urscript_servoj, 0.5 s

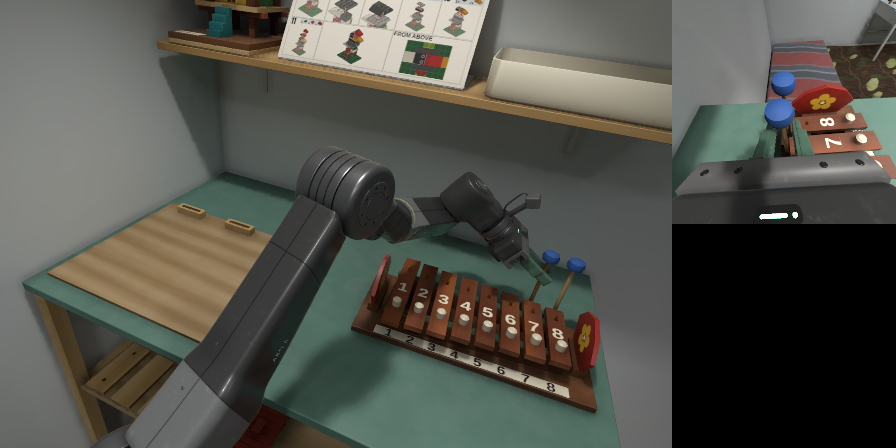R joints 18 56 52 -58 63 93, 696 -419 138, 4 -82 -58, -100 -5 0, 23. Torso joints 264. Base. Camera -81 -255 606, 80 30 -51, 40 -91 9
servoj([0.3203, 0.9709, 0.9067, -1.0190, 1.0985, 1.6223])
rq_move(203)
set_torso([0.264])
set_base([0.000, 0.000, 0.0000])

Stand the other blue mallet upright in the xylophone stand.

servoj([0.3117, 0.9587, 0.9097, -1.0087, 1.1107, 1.6157])
rq_move(110)
